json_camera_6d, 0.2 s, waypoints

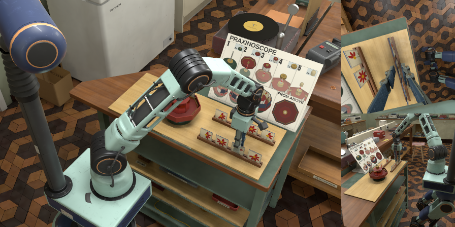R 263 120 1481, -1 71 70, -54 59 -60, 22. Base. Camera 1996, 0 -71 -70
{"arm": {"position": [0.263, 0.120, 1.481], "rotation": [0.842, 0.382, -0.382, -0.540, 0.587, -0.603], "gripper": 0.022}, "base": [0.000, 0.000, 0.000]}

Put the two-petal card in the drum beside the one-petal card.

{"arm": {"position": [0.262, 0.126, 1.490], "rotation": [0.840, 0.380, -0.388, -0.543, 0.587, -0.601], "gripper": 0.022}, "base": [0.000, 0.000, 0.000]}
